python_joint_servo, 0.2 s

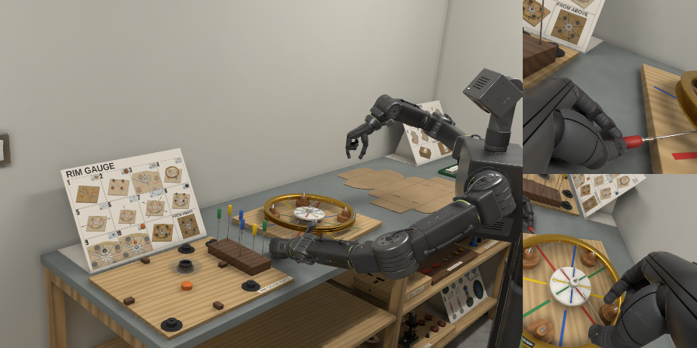R joints 98 74 -75 124 87 -72 37, 459 -235 253, -1 11 -99, 95 30 2, 15, tips 12 20 104, 12 59 106, 5 36 62, -8 34 55, -18 33 50. L joints 61 41 -84 79 110 -9 28, 626 84 16, 5 -85 -52, -100 -5 -2, 0, tips 13 -32 104, 14 -44 105, 6 -37 57, -8 -34 51, -16 -33 45. Torso joints 712. Base. Camera 325 1698 787, 22 -92 -31, -97 -25 7
right.servo_j([1.702, 1.292, -1.315, 2.163, 1.518, -1.257, 0.648])
right.gripper.move(0.015)
right.move_thumb(0.012, 0.020, 0.104)
right.move_index(0.012, 0.059, 0.106)
right.move_middle(0.005, 0.036, 0.062)
right.move_ring(-0.008, 0.034, 0.055)
right.move_little(-0.018, 0.033, 0.050)
left.servo_j([1.058, 0.714, -1.466, 1.372, 1.912, -0.150, 0.482])
left.gripper.move(0.000)
left.move_thumb(0.013, -0.032, 0.104)
left.move_index(0.014, -0.044, 0.105)
left.move_middle(0.006, -0.037, 0.057)
left.move_ring(-0.008, -0.034, 0.051)
left.move_little(-0.016, -0.033, 0.045)
torso.move(0.712)
base.move(0.000, 0.000, 0.000)

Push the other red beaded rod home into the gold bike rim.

right.servo_j([1.701, 1.291, -1.316, 2.159, 1.518, -1.256, 0.646])
right.move_thumb(0.012, 0.019, 0.104)
right.move_index(0.012, 0.059, 0.105)
right.move_middle(0.005, 0.037, 0.062)
right.move_little(-0.017, 0.033, 0.049)
left.servo_j([1.033, 0.705, -1.447, 1.370, 1.925, -0.150, 0.471])
left.move_thumb(0.013, -0.035, 0.103)
left.move_index(0.015, -0.041, 0.103)
left.move_middle(0.005, -0.037, 0.057)
left.move_ring(-0.008, -0.035, 0.050)
left.move_little(-0.017, -0.032, 0.046)
